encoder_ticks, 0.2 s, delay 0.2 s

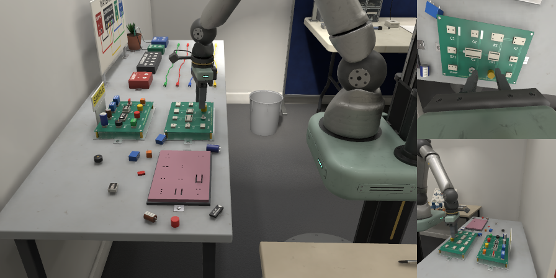R joints 24 26 2 118 0 34 -36, 460 -173 73, 5 0 -100, 23 -97 2, 39. Torso joints 448. Base. Camera 409 906 559, 2 -87 -50, -100 -2 0
2324,2342,2069,3389,2049,2430,1636,39,448,0,0,2048

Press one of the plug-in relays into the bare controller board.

2188,2315,2053,3441,2076,2245,1820,39,448,0,0,2048
